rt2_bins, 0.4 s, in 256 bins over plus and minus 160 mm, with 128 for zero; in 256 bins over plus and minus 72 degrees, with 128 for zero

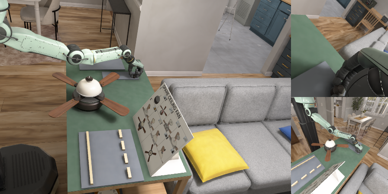R 896 126 26, 0 0 -100, 99 16 0, 18, tips 20 39 147, 31 76 149, 8 77 149, -13 49 71. Base. Camera 172 -1248 1014, 43 68 -60, 89 -42 16

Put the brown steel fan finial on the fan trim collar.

0 128 128 139 128 128 128 249 128 130 128 128 127 128 128 127 128 128 130 125 128 128 128
